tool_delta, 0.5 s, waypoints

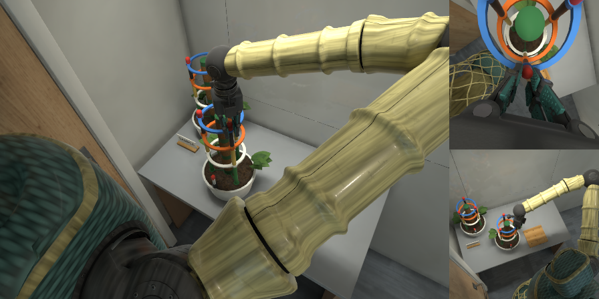R -42 614 592, 0 100 0, 98 0 19, 18. Base. Camera 1051, -8 77 64, 100 10 0

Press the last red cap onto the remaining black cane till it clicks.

R500501510500500500483 B500500500
